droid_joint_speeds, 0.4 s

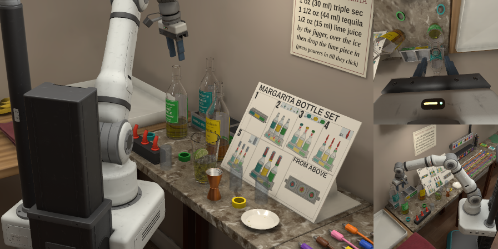R joints -5 27 78 -7 67 44, 671 27 307, 14 -10 -98, 60 80 1, 44. Torso joints 498. Base. Camera -1195 -641 865, 88 30 -38, 32 -95 0

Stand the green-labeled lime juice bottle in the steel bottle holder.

[-0.01, -0.01, 0.02, 0.00, -0.01, 0.01, 0.60, 0.000, 0.000, 0.000, 0.000]
